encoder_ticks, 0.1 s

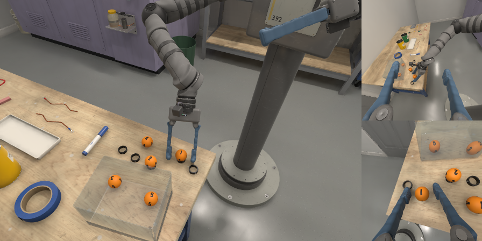R joints 68 39 -92 102 -154 57 34, 618 -86 828, 54 31 -78, 50 -87 0, 64. L joints 65 43 -37 137 -124 86 -26, 428 22 1199, 37 -78 -51, -92 -23 -33, 124. Camera 953 166 1425, -56 -42 -72, -61 79 1
2826,2487,996,3205,297,2699,2431,64,2784,2533,1631,3606,633,3022,1752,124

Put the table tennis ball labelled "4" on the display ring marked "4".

2855,2504,1003,3229,325,2721,2411,64,2784,2533,1631,3606,633,3022,1752,124
